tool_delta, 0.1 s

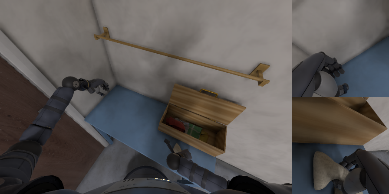R 230 817 137, 0 100 0, 93 0 36, 13, tips 15 32 124, 21 61 125, 4 60 125, -12 57 123, -28 57 109. L -273 558 479, 14 99 8, -45 14 -88, 24, tips 15 -27 124, 21 -66 125, 4 -66 126, -13 -66 122, -28 -69 109. Base. Head 0 52. Camera 836, 0 79 61, 100 0 0

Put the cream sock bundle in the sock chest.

R500500498500500500487t502514496i499492497m499498499r500499499l500500500 L500500500500500500501t500501501i500500500m500500500r500500500l500500500 B500500500
